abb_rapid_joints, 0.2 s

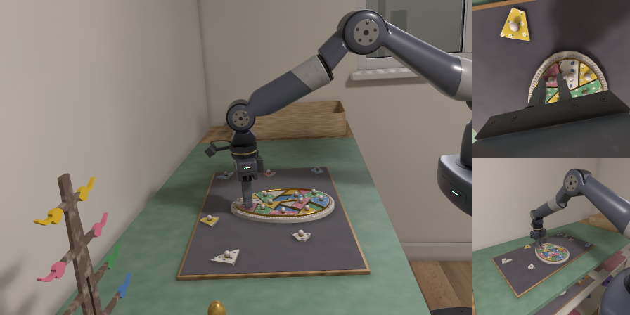R joints -4 67 49 0 64 -7, 672 38 46, 0 -1 -100, 18 -98 1, 24. Torso joints 478. Base. Camera 582 1128 484, 10 -95 -28, -99 -8 -8
MoveAbsJ [-3.6,66.9,48.8,-0.3,64.4,-6.6], vmax, fine, tool0;
g_MoveTo 23.8;
Set_torso [477.9];
Set_base [0.0,0.0,0.0];

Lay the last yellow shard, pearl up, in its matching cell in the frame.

MoveAbsJ [-3.8,67.1,46.2,0.3,66.0,-7.8], vmax, fine, tool0;
